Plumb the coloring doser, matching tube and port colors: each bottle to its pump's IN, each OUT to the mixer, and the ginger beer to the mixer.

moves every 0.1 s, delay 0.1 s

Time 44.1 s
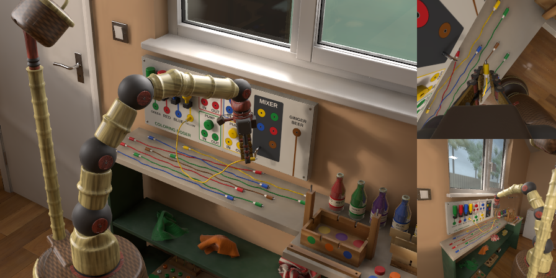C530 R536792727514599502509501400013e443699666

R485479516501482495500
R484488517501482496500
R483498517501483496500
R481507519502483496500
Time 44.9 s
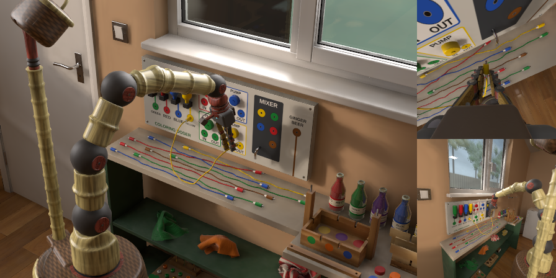C530 R521796745522596517559500420013e433697664

R478521521503483496500
R479521521503483496500
R485521523503484497500
R492521525503487498500
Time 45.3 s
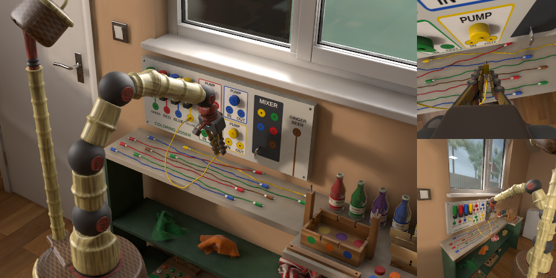C530 R512806754522594526578499437013e432698667

R500516522502492499500
R506509517
R505502508
R502500501501500500500
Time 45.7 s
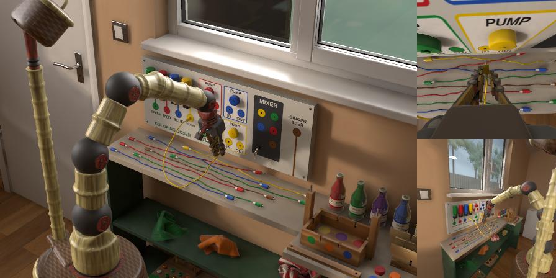C530 R513811762521594528582499443013e436701672

hold
hold
hold
R500498499
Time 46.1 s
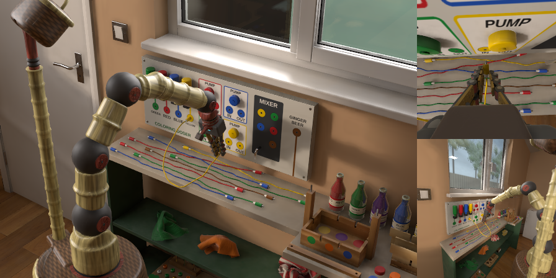C530 R513811762521593529582499443013e436701672

hold
R500497498
hold
hold
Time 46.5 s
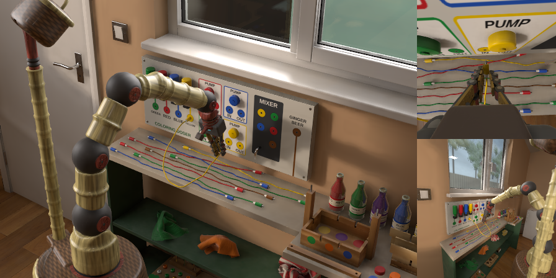C530 R514811762521593529582499443013e435701672

hold
R502498504
R505497509
R506496510
R506495508
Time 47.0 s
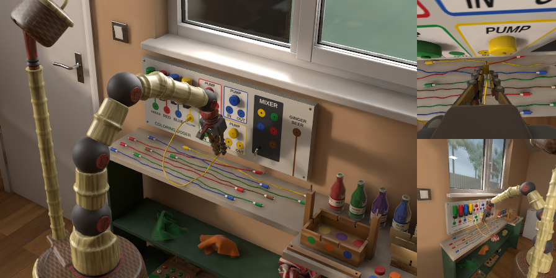C530 R515811765521593529582499443013e437702674

R504495506501500500500
R503496504
R503496502
R504495503
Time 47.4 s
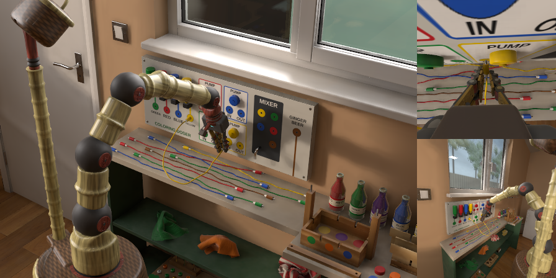C530 R516810767520593529582500443013e439703676

R502494501503500498500
R501492500505500497500
R500490499506500496500
R500489500506500495500
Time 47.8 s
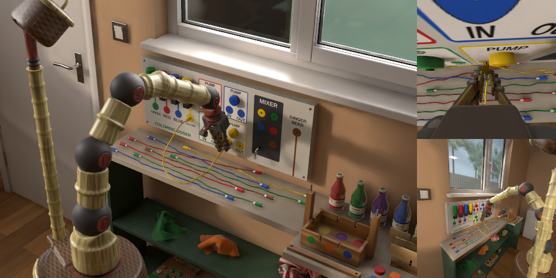C530 R517809768522592533582500443013e437702673

R500489500506500495500
R501491500506500496500
R501495500
R502499500
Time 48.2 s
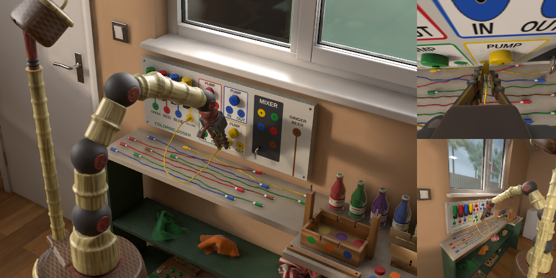C530 R517807767527588539582500443013e434700670

hold
hold
hold
R501498500501500499493
